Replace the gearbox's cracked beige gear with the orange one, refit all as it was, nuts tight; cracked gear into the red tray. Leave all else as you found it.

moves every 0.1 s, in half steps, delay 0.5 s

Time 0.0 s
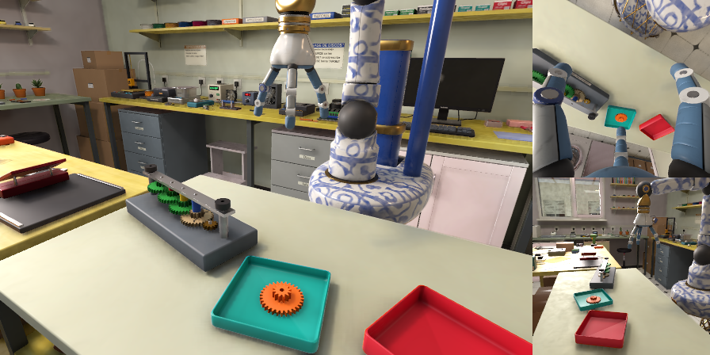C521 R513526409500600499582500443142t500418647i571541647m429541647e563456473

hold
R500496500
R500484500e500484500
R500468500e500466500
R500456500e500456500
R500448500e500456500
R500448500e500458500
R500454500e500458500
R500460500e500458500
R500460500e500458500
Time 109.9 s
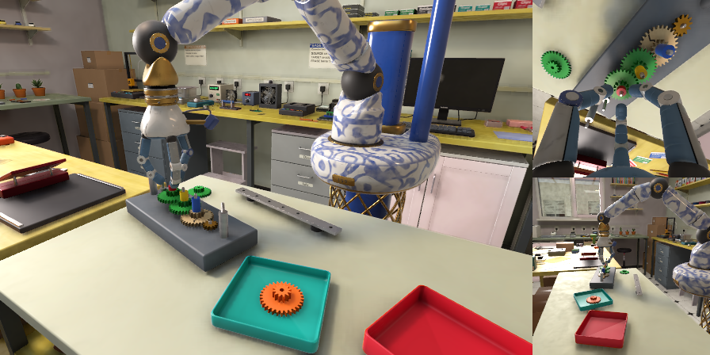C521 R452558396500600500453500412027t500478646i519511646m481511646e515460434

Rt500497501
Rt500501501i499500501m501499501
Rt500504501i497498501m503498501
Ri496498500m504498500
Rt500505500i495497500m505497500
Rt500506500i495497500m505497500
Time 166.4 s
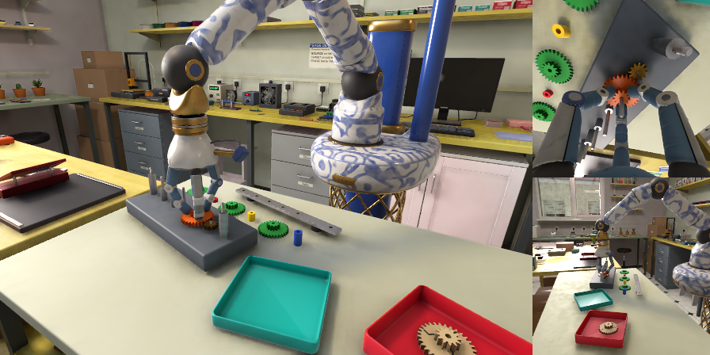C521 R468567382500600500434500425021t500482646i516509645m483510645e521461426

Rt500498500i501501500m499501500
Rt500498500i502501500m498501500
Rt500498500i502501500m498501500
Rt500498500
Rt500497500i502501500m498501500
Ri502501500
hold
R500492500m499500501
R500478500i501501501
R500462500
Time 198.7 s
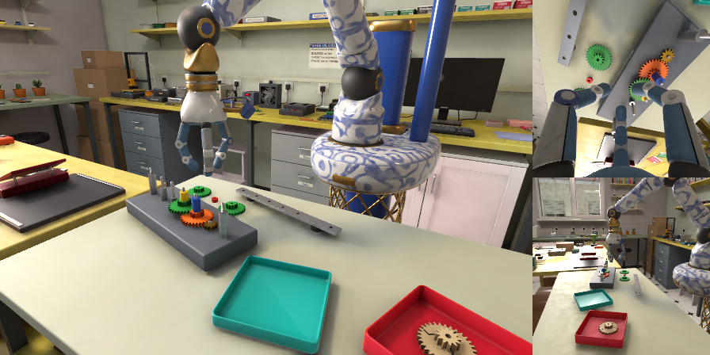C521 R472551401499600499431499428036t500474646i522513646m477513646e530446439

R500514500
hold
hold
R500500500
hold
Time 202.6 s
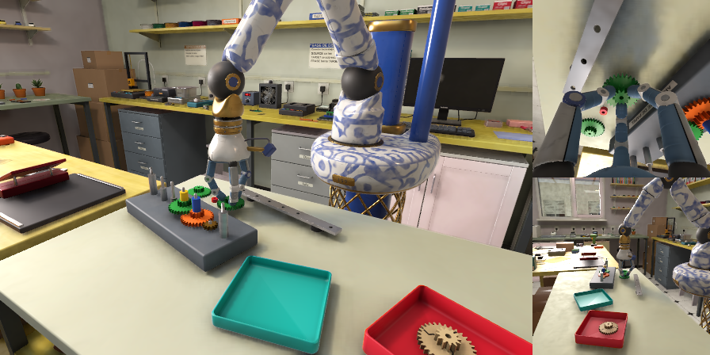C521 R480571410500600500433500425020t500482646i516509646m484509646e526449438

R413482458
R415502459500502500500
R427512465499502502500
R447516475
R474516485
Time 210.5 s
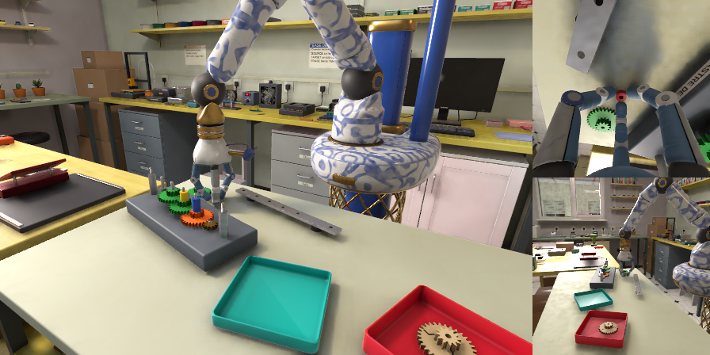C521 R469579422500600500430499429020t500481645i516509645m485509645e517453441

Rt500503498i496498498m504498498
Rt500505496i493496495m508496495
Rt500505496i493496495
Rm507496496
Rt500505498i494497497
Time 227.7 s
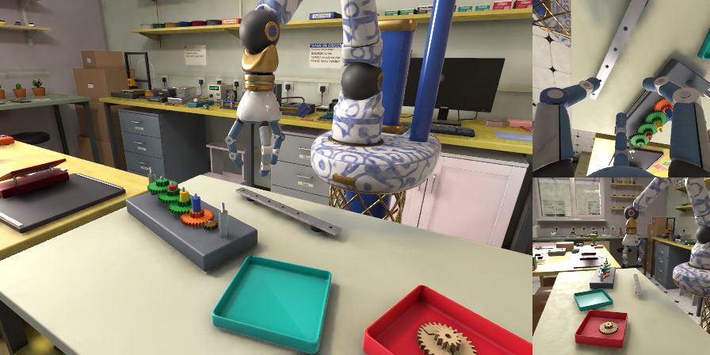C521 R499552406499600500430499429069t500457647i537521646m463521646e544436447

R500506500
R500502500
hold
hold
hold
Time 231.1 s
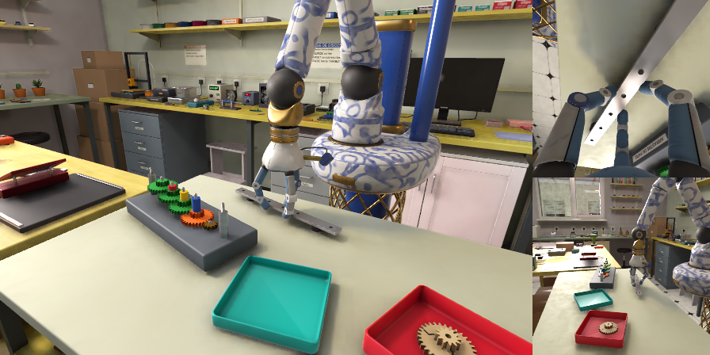C521 R510576406500600500431500428042t500484648i530520647m470520647e538444436

R500492500
R500482500
R500472500
R498462499
R494444498
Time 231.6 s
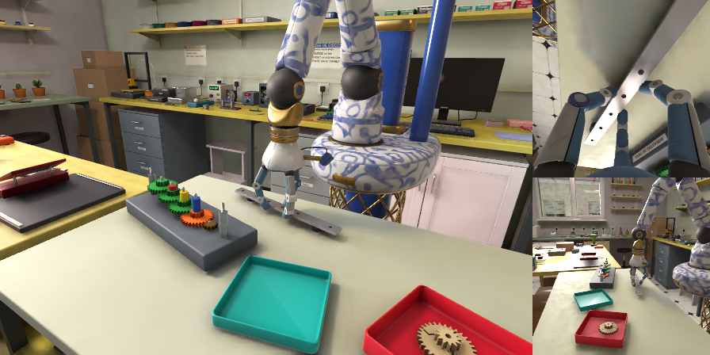C521 R510576406500600500431500428041t500485647i530519647m471520647e538444436

R486430496
R477430492
R464436489
R452444486
R443454482
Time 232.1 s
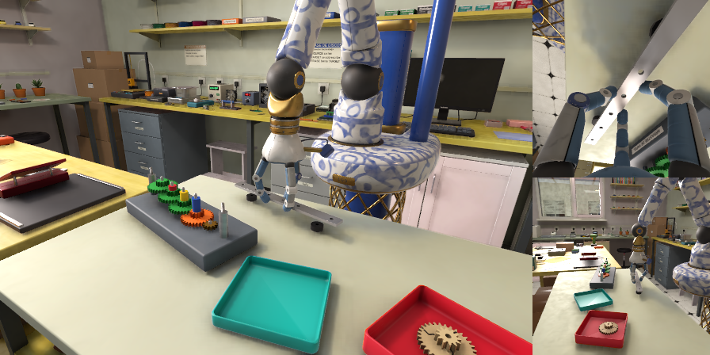C521 R510571406500600500431500428041t500485647i530519647m471520648e541441439

R435470479
R430482476
R427490476e469524470
R427496476499500502500
R427500476
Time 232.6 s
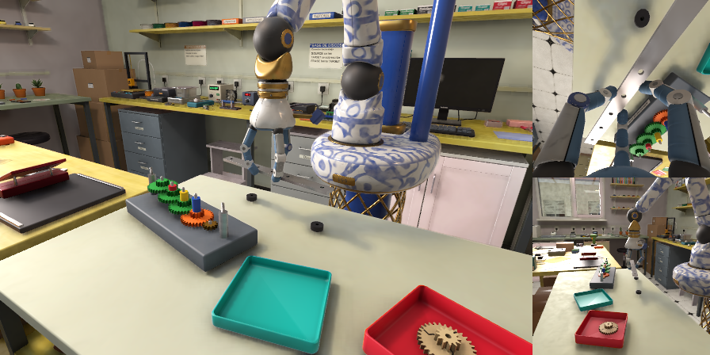C521 R502553404500600500431500428041t500485647i530519647m471520648e545437447

R427502476
R427502476
R429504478
R435508479
R444512483
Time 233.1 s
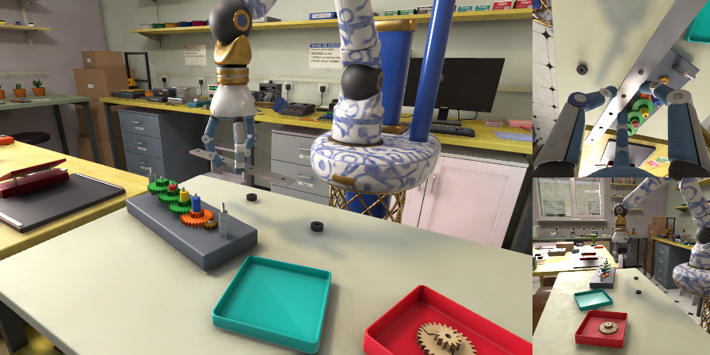C521 R483548397500600500431500428041t500485647i530519647m471520648e537442440

R466514490
R488512497
hold
hold
hold
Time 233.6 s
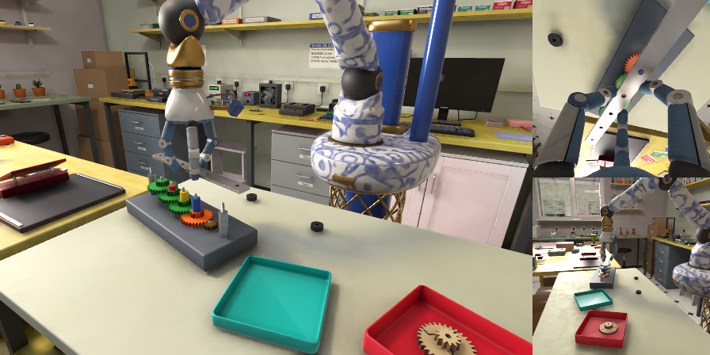C521 R464549391500600500431500428041t500485647i530519647m471520648e524453433

hold
hold
hold
hold
R502504501
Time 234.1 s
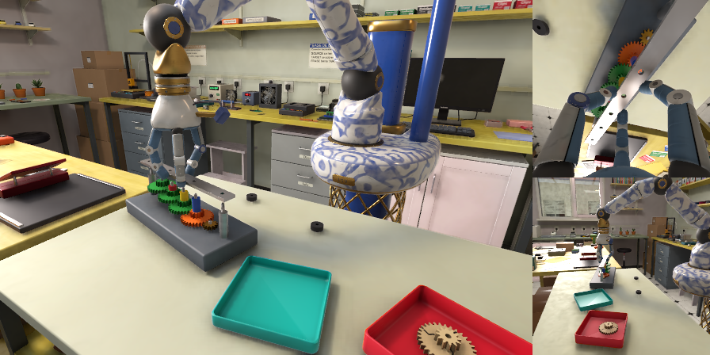C521 R460552390500600500431500428041t500485647i530519647m471520648e521456432

R502508501500502500500
R503510499
R502508501
R500508500
R500508500
R500508500
R502506501
hold
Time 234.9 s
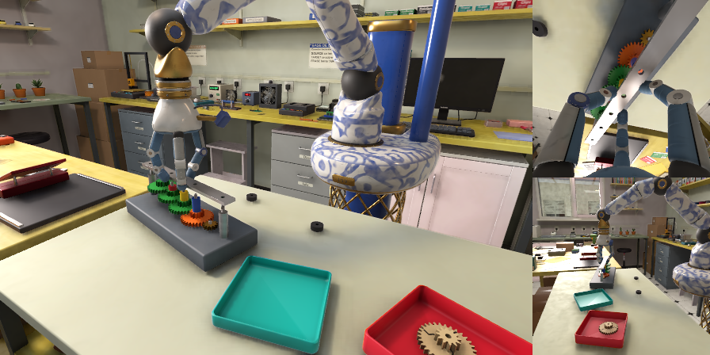C521 R460554390500600500430500428041t500485647i530519647m471520648e521456431

R500500500
hold
hold
R500502500
R500506500
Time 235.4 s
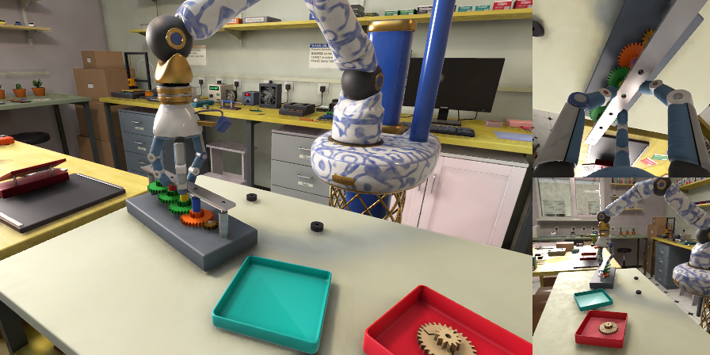C521 R460556390500600500430500428041t500485647i530519647m471520648e521457431

R500508500
R500508500
R500508500
R500508500
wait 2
Rt500494499i508505500m492505500
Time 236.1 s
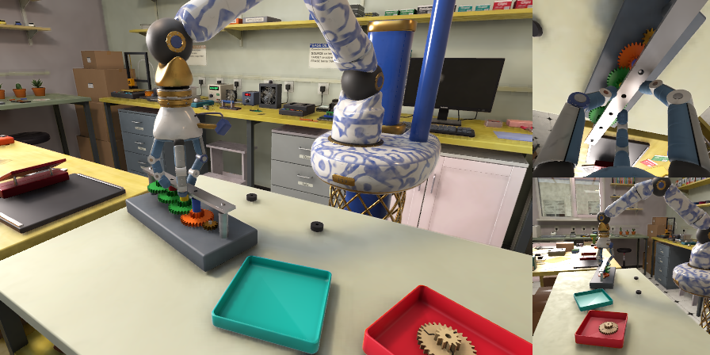C521 R460557390500600500430500428041t500485647i529519647m471520648e520458431

Ri510506501m490506501
Rt500495498i510506501m490506501
Rt500493499i511506500m489506500
Rt500496500i509504499m491504499
Rt500498501i508503499m492502499
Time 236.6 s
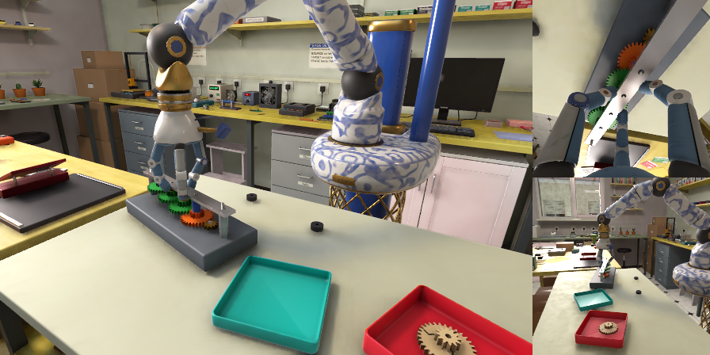C521 R460559390500600500430500428041t500485647i529519647m471520648e520458430

Rt500501501i506501499m494501499
hold
hold
R500486500t500496500i495497499m504498499
R502470501i490494500m509495499
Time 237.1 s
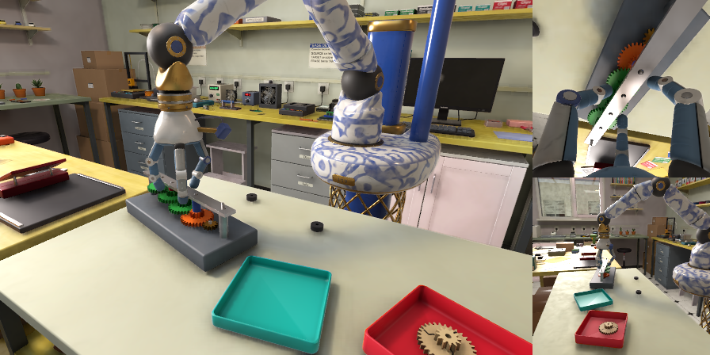C521 R460559390500600500430500428068t500476645i543527648m457527648e520458430

R503456502500498500500i490494500m510494500
R507454507500494500500i489494500m510494500
R525466528500484500500i489494500m510494500
R545482548500472500500i490494500m510494500
R556492558500466500500i490494500m510494500
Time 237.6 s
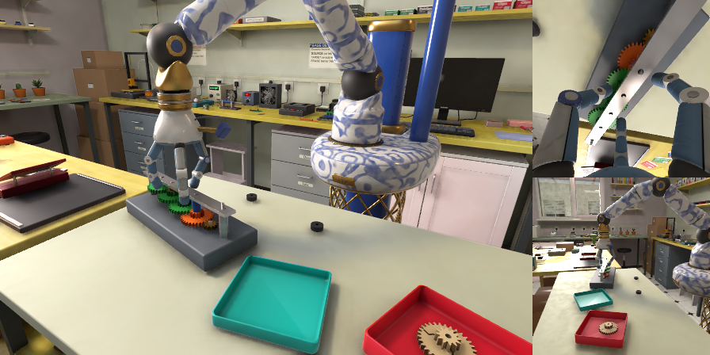C521 R460558390500600500430500428074t500476646i548527647m452528647e520458431

R556498558501466498500i494497500
R556500558501466498500t500504499i496498499m504498499
R555502559501466498500t500501500i498499500m502499500
R555506559501466498500m502499500
R552516555501466498500t500504499i492496498m508495498
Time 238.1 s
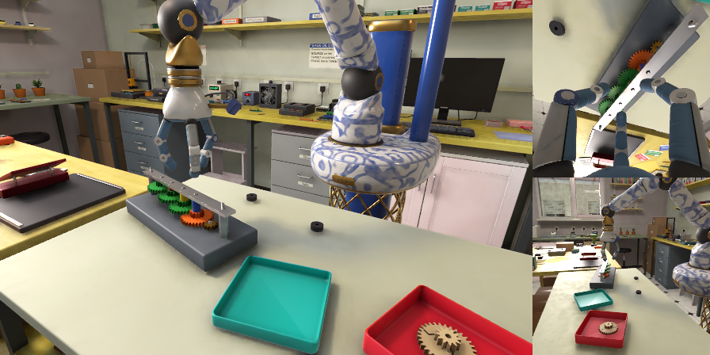C521 R465548396499600499439499420052t500473646i532518647m467519647e526449437

R548532550501466498500t500499500i499499500m501499500
R543546544501466498500i499499500m501499500
R534560536501466498500
R524568525501466498500
R515568514501468498500
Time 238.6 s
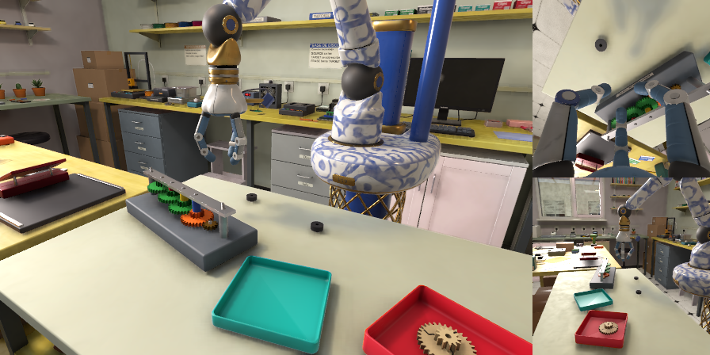C521 R480549412499600499468499405041t500474646i526515646m474515646e535439449

R507560507500474500500
R503538502500486500500
R502520501
hold
hold
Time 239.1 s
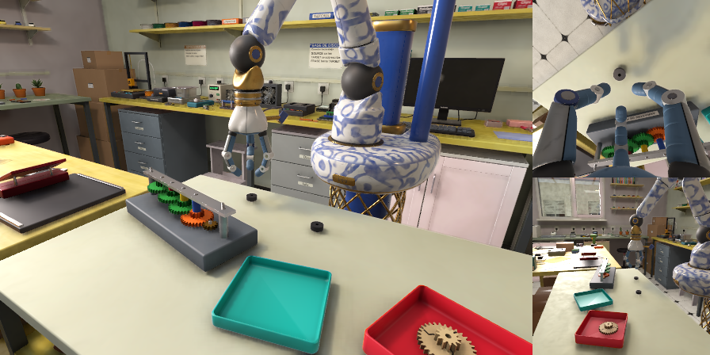C521 R491563422500600500500500400037t500474646i523513646m477513646e535438452

hold
hold
hold
hold
R499510502
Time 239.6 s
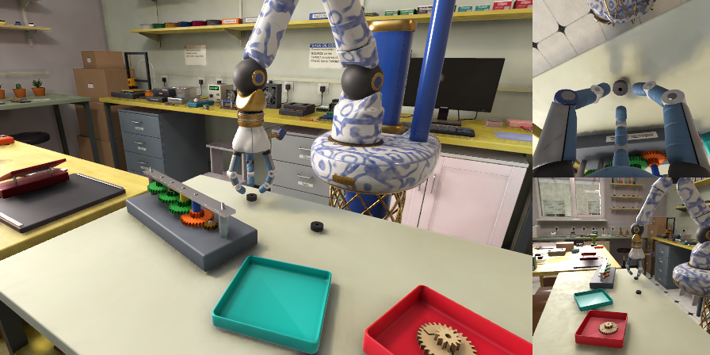C521 R492572423500600500512500401037t500474646i523513646m477513646e529442449

R499522502
R499526502
R502524501499500502500
R502514501
R500504500
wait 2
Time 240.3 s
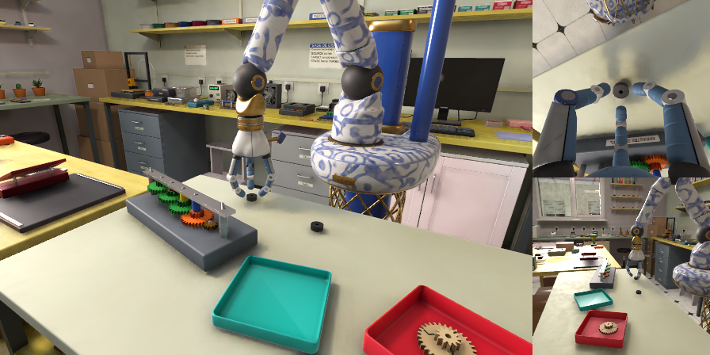C521 R491575424500600500512500401037t500474646i523513646m477513646e527443448

Rt500504500i497498500m504498500
hold
Rt500504500i496498500
Rt500504500i496498500m504498500
Rt500504500
Rt500504500i496498500m503498500
Rt500504500i496498500m504498500
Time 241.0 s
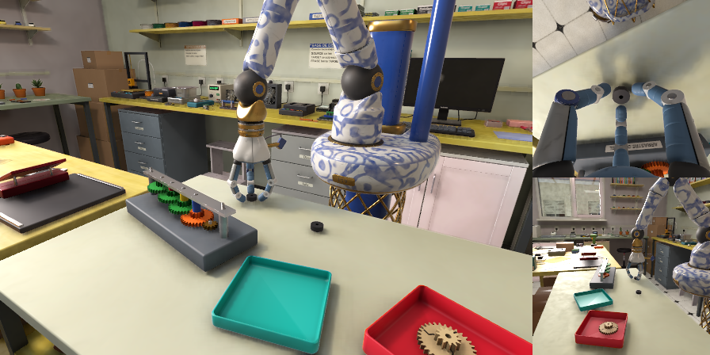C521 R492578424500600500512500401034t500475646i522512646m478513646e525445447

Rt500499500i500500501m500500501
Rt500503498i495497497m505497497
Rt500508496i490494494m510494494
Rt500511495i487492492m513492492
Ri488493494m512493494
Ri489493495
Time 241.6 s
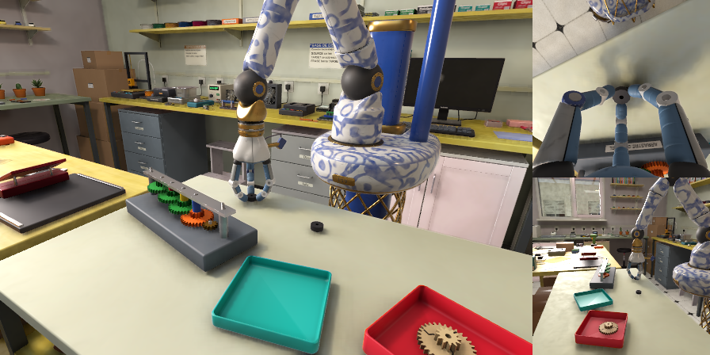C521 R492578424500600500512500401023t500481647i517510647m482510647e525445447

hold
R500492500500498500500
R500476500500496500500i489493494m511493495
R496450499500488500500
R491424499500476500500
